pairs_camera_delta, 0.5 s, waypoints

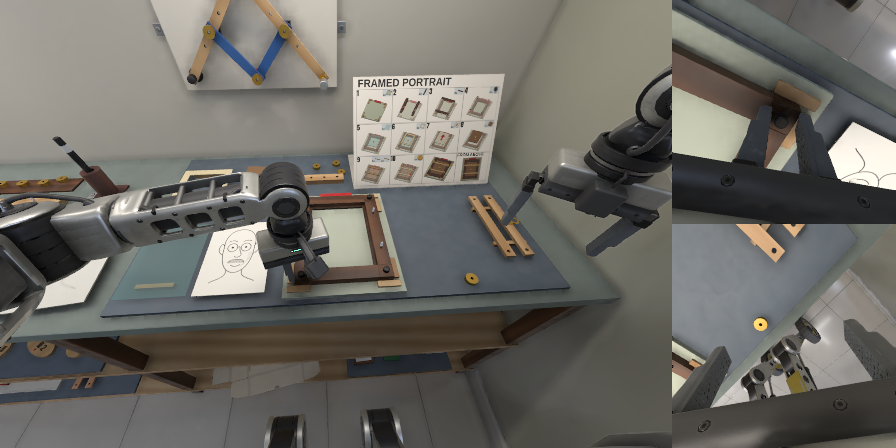R 342 12 389, 0 67 74, 85 39 -35, 110. L -72 96 479, -1 67 74, -95 23 -22, 25. Base. Head -3 48. Camera 471, 0 -67 -74

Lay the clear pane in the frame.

R: position x=+0 y=+0 z=+0 | L: position x=-14 y=-37 z=-15 rotation rx=+3.3 ry=-2.0 rz=-2.7 grip=+49 | base forward=+0 left=+0 turn_left=+0.0
